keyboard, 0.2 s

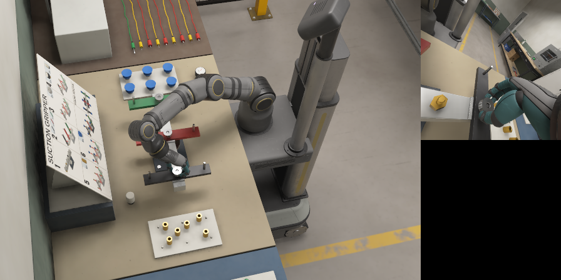R -38 1552 948, 0 100 0, 95 0 -32, 23, tips 12 21 104, 20 57 105, 5 57 105. Base. Camera 2491, 4 82 57, 100 -5 0

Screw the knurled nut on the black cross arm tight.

> e7 x16 thumb 2 10 -5 index -1 -6 -2 middle 0 -5 -3
